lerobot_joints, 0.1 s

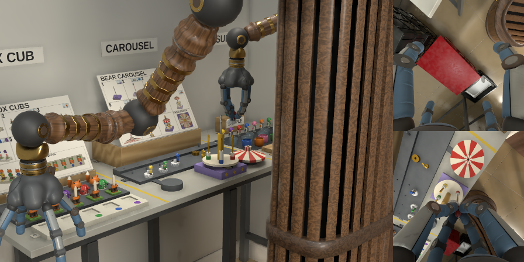R joints 61 92 -113 125 77 -70 -104, 533 -279 1031, 1 0 -100, -99 17 -1, 11, tips 0 -16 179, 14 0 179, 1 15 179, -13 0 179. L joints -3 43 101 116 -43 -102 -23, 249 653 901, 0 0 -100, 0 -100 0, 195, tips 0 110 179, 110 0 179, 0 -110 179, -110 0 179. Torso joints 485. Base. Camera -886 1140 1487, 73 -63 -25, -65 -76 0
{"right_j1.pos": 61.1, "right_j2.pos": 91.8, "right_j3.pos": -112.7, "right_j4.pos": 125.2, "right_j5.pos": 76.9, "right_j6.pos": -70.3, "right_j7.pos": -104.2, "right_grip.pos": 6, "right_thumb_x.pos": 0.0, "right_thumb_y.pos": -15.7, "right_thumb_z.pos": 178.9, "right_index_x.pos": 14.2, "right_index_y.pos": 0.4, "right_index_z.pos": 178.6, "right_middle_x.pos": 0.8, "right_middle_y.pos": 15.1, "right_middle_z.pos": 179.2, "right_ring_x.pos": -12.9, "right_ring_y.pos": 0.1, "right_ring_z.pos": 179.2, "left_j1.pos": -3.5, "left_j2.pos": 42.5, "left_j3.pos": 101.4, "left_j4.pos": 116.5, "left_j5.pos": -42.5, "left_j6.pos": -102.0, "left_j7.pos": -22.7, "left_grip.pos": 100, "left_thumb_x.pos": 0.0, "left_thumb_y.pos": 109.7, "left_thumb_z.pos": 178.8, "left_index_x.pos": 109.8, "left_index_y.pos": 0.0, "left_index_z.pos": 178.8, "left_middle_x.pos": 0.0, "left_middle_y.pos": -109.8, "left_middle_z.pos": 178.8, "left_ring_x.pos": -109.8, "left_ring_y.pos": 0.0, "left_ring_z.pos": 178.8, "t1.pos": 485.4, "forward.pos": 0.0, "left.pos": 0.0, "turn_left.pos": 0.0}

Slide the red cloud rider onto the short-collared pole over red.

{"right_j1.pos": 60.6, "right_j2.pos": 91.7, "right_j3.pos": -114.6, "right_j4.pos": 127.7, "right_j5.pos": 75.3, "right_j6.pos": -69.8, "right_j7.pos": -111.3, "right_grip.pos": 0, "right_thumb_x.pos": 0.5, "right_thumb_y.pos": -4.2, "right_thumb_z.pos": 172.9, "right_index_x.pos": 1.6, "right_index_y.pos": 0.3, "right_index_z.pos": 171.6, "right_middle_x.pos": -0.3, "right_middle_y.pos": -1.2, "right_middle_z.pos": 169.9, "right_ring_x.pos": 2.4, "right_ring_y.pos": 0.1, "right_ring_z.pos": 170.2, "left_j1.pos": -3.5, "left_j2.pos": 42.5, "left_j3.pos": 101.4, "left_j4.pos": 116.5, "left_j5.pos": -42.6, "left_j6.pos": -102.0, "left_j7.pos": -22.7, "left_grip.pos": 100, "left_thumb_x.pos": 0.0, "left_thumb_y.pos": 109.7, "left_thumb_z.pos": 178.8, "left_index_x.pos": 109.8, "left_index_y.pos": 0.0, "left_index_z.pos": 178.8, "left_middle_x.pos": 0.0, "left_middle_y.pos": -109.8, "left_middle_z.pos": 178.8, "left_ring_x.pos": -109.8, "left_ring_y.pos": 0.0, "left_ring_z.pos": 178.8, "t1.pos": 484.8, "forward.pos": -0.1, "left.pos": 0.0, "turn_left.pos": 0.0}
